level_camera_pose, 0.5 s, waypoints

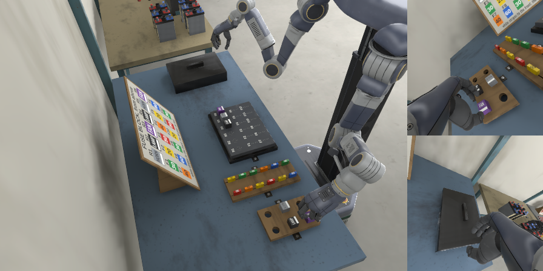R 20 825 1308, 0 100 -1, -96 0 30, 30, tips 15 25 124, 21 69 125, 4 69 125, -12 70 122, -28 72 109. L 274 918 463, -1 100 1, 96 0 30, 35, tips 15 -22 124, 24 -72 125, 6 -72 125, -10 -40 66, -21 -39 60. Base. Camera 993, -6 75 66, 100 8 0
R505706577500600499404500530030t500500500i500500500m500500500r500500500l500500500 L569729366499600501596500530035t500500500i500500500m500500500r500500500l500500500 B500500500

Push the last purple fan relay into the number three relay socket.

L569733366500600500595500530035t500499500i500501500m500501500
